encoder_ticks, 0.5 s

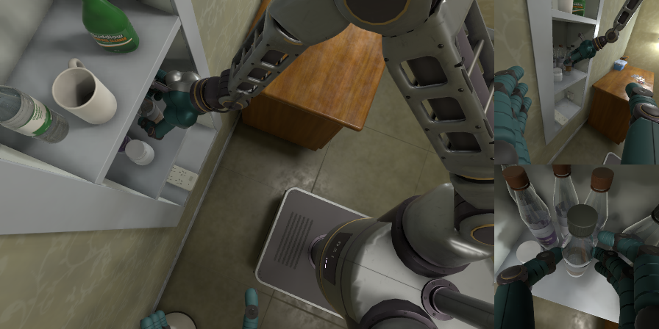R joints -2 45 -15 115 156 32 -92, 852 -188 1070, 76 21 -61, 27 -96 0, 55, tips 0 -41 231, 37 54 234, 0 42 239, -37 54 234. L joints 59 32 1 137 68 73 -87, 461 240 1198, 60 -80 -8, -79 -61 10, 202, tips 0 120 232, 37 -117 234, 0 -117 234, -37 -117 234. Torso joints 251. Camera 442 12 1978, 7 -17 -98, -92 -38 0
2026,2556,1880,3358,3818,2413,1001,55,0,-41,231,37,54,234,0,42,239,-37,54,234,2718,2417,2055,3606,2821,2878,1062,202,0,120,232,37,-117,234,0,-117,234,-37,-117,234,251

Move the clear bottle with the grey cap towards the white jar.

2019,2541,1879,3362,3815,2400,1006,40,0,-36,230,37,54,235,0,35,238,-37,54,235,2718,2417,2055,3605,2822,2878,1062,202,0,120,232,37,-117,234,0,-117,234,-37,-117,234,251
